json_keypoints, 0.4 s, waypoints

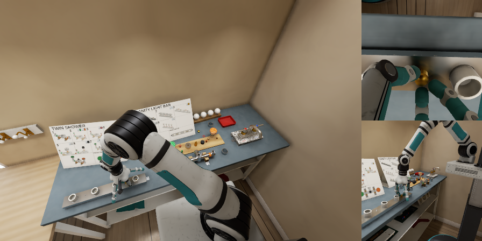R 416 385 52, 0 -1 -100, 79 61 -1, 18, tips 0 -17 146, 109 -35 132, 10 14 146, -10 14 147, -109 -35 132. Base. Camera 19 166 910, 66 -21 -72, -30 -95 0
{"arm": {"points": [416.8, 385.7, 171.6, 401.3, 373.3, 51.8, 431.1, 396.4, 51.5], "thumb": [0.0, -16.7, 146.1], "index": [109.2, -35.3, 132.4], "middle": [9.7, 13.9, 146.3], "ring": [-9.8, 13.9, 146.6], "little": [-109.3, -35.4, 132.1]}, "base": [0.0, 0.0, 0.000]}

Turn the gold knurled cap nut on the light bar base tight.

{"arm": {"points": [416.3, 385.7, 172.2, 414.7, 365.9, 52.3, 417.4, 404.8, 52.2], "thumb": [0.0, -17.2, 146.2], "index": [111.0, -35.9, 130.9], "middle": [9.6, 13.7, 146.0], "ring": [-10.0, 13.9, 145.9], "little": [-111.1, -36.0, 130.6]}}
